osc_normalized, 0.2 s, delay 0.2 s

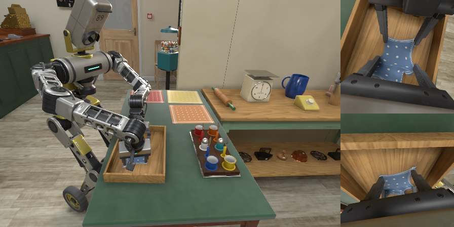R 542 -238 22, -25 29 -92, -76 -65 0, 73. L 504 -179 22, 24 -40 -89, -85 -52 0, 91. Base. Camera 907 -696 543, -38 80 -46, 89 45 4

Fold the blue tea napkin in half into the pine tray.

[0.000, -0.004, 0.000, 0.011, -0.003, -0.012, -0.39, -0.001, 0.003, 0.000, 0.000, 0.000, 0.000, -0.68, 0.000, 0.000, 0.000]
